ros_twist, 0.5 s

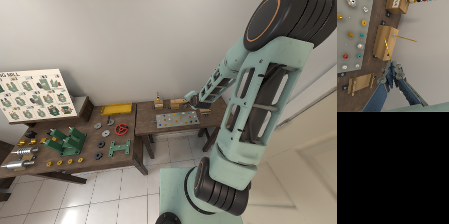R 564 -9 162, 74 8 -67, 51 58 64, 1. Base. Camera -5 134 734, 62 -1 -79, -2 -100 0

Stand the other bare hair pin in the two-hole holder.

twist: {linear: {x: 0.034, y: 0.004, z: 0.044}, angular: {x: 0.95, y: -0.27, z: -0.67}}
gripper: {position: 0.000}
cmd_vel: {linear: {x: 0.000, y: 0.000}, angular: {z: 0.000}}
